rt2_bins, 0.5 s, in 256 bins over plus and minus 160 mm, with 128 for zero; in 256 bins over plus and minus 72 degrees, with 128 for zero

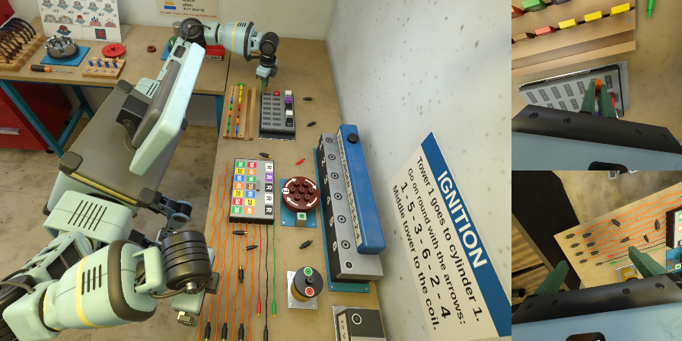R 440 -372 268, 0 0 -100, 0 100 0, 110. L 452 556 99, 0 0 -100, 31 95 0, 8. Base. Camera 543 -495 912, -5 58 -81, 98 17 6

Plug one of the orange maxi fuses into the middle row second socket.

0 128 128 128 128 128 128 0 174 129 107 128 128 170 255 128 128 128
